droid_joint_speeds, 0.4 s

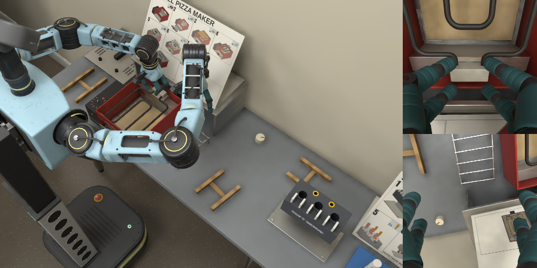R joints 116 64 -105 104 103 -96 -37, 458 -302 1152, 0 0 -100, 23 97 0, 110, tips 18 -63 131, 19 63 131, -19 63 131, -19 -63 131. L joints 79 -1 -81 72 74 -94 -18, 475 -76 1030, 5 0 -100, -1 100 0, 30, tips 19 23 131, 19 -23 131, -19 -23 131, -19 23 131. Torso joints 791. Base. Camera -169 -866 2237, 41 35 -84, 66 -76 1

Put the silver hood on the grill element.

[0.00, 0.00, 0.00, 0.01, 0.00, 0.00, 0.01, 0.02, 0.000, 0.000, 0.000, 0.000, 0.000, 0.000, 0.000, 0.000, 0.000, 0.000, 0.000, 0.000, 0.05, 0.08, -0.01, 0.12, 0.07, -0.02, 0.04, 0.72, 0.000, 0.000, 0.000, 0.000, -0.003, -0.001, 0.000, -0.004, -0.001, 0.000, 0.004, 0.000, 0.002, 0.000, 0.000, 0.000]
